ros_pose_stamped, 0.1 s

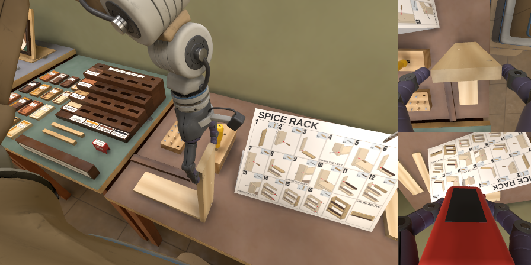R 449 -147 467, 25 1 -97, 10 99 3, 34, tips 0 -26 145, 0 25 146. L 298 155 293, 2 -18 -98, -99 -13 0, 89, tips 0 53 146, 0 -53 147. Base. Camera 86 42 641, 57 35 -74, 52 -86 0
right_pose: {position: {x: 0.4487, y: -0.1467, z: 0.4675}, orientation: {x: 0.052, y: 0.991, z: 0.009, w: 0.125}}
right_gripper: {position: 0.0344}
right_thumb: {thumb_x: 0.0000, thumb_y: -0.0263, thumb_z: 0.1445}
right_index: {index_x: 0.0000, index_y: 0.0247, index_z: 0.1455}
left_pose: {position: {x: 0.2980, y: 0.1547, z: 0.2926}, orientation: {x: 0.749, y: -0.657, z: 0.067, w: 0.059}}
left_gripper: {position: 0.0890}
left_thumb: {thumb_x: 0.0000, thumb_y: 0.0530, thumb_z: 0.1464}
left_index: {index_x: 0.0000, index_y: -0.0526, index_z: 0.1465}
base: {forward: 0.0000, left: 0.0000, turn_left: 0.000}

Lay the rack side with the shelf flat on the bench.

right_pose: {position: {x: 0.4486, y: -0.1473, z: 0.4682}, orientation: {x: 0.052, y: 0.991, z: 0.009, w: 0.125}}
right_gripper: {position: 0.0194}
right_thumb: {thumb_x: 0.0000, thumb_y: 0.0133, thumb_z: 0.1244}
right_index: {index_x: 0.0000, index_y: -0.0271, index_z: 0.1107}
left_pose: {position: {x: 0.2978, y: 0.1545, z: 0.2924}, orientation: {x: 0.749, y: -0.657, z: 0.066, w: 0.059}}
left_gripper: {position: 0.0876}
left_thumb: {thumb_x: 0.0000, thumb_y: 0.0510, thumb_z: 0.1464}
left_index: {index_x: 0.0000, index_y: -0.0500, index_z: 0.1465}
base: {forward: 0.0000, left: -0.0001, turn_left: 0.000}
